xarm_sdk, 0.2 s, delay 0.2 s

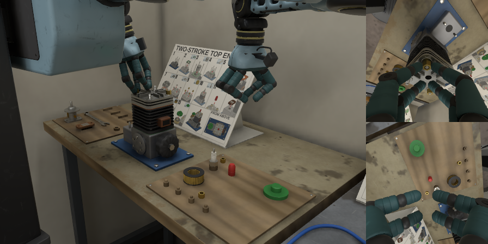R 382 -234 195, 0 1 -100, -87 50 0, 14, tips 19 -15 109, 19 15 109, -19 15 109, -19 -15 109. L 353 70 196, 14 -27 -95, 88 47 0, 12, tips 18 14 131, 19 -15 131, -19 -10 131, -19 10 131. Base. Camera -278 -561 412, 74 57 -34, 61 -79 0
right.set_servo_cartesian([381.7, -233.8, 194.9, -180.0, 0.5, -120.1])
right.set_gripper_position(108)
right.move_thumb(18.6, -15.2, 109.0)
right.move_index(18.6, 15.2, 109.1)
right.move_middle(-18.6, 15.2, 108.8)
right.move_ring(-18.6, -14.5, 108.9)
left.set_servo_cartesian([352.6, 69.8, 195.6, 180.0, 17.8, 118.0])
left.set_gripper_position(92)
left.move_thumb(18.2, 13.7, 131.4)
left.move_index(18.6, -14.7, 131.3)
left.move_middle(-18.6, -9.8, 130.9)
left.move_ring(-18.6, 9.8, 130.9)
base.move(0.0, 0.0, 0.0)

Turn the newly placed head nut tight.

right.set_servo_cartesian([381.9, -233.7, 194.9, -180.0, 0.5, -120.1])
right.set_gripper_position(109)
right.move_thumb(18.6, -15.3, 108.9)
right.move_index(18.6, 15.1, 109.2)
right.move_middle(-18.6, 15.2, 108.7)
right.move_ring(-18.6, -14.7, 109.0)
left.set_servo_cartesian([352.7, 69.7, 195.4, 180.0, 17.8, 117.9])
left.set_gripper_position(0)
left.move_thumb(18.1, 0.3, 125.2)
left.move_index(18.6, 5.4, 122.3)
left.move_middle(-18.6, 10.0, 121.4)
left.move_ring(-18.6, -9.9, 121.4)
